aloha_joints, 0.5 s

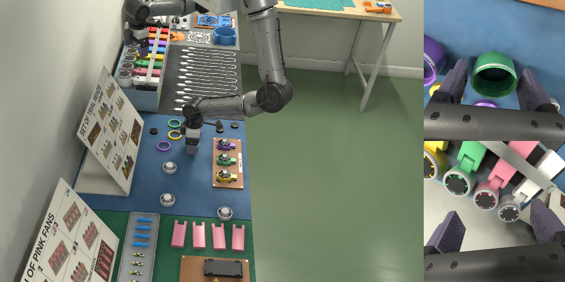R joints -40 6 0 140 0 -100 0, 150 -261 247, 0 -7 -100, -7 99 -7, 94. L joints -4 32 -65 96 10 -65 25, 154 157 26, 0 0 -100, 63 78 0, 71. Torso joints 640. Base. Camera 1015 1210 1182, -52 -57 -64, -78 62 9
[-0.077, 0.558, -1.131, 1.668, 0.172, -1.128, 0.441, 0.75, -0.698, 0.105, -0.004, 2.449, 0.004, -1.750, 0.001, 1.00, 0.640, 0.000, 0.000, 0.000]

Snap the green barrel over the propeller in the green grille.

[-0.078, 0.561, -1.131, 1.678, 0.172, -1.135, 0.442, 0.50, -0.698, 0.105, -0.004, 2.449, 0.004, -1.750, 0.001, 1.00, 0.641, 0.000, 0.000, 0.000]
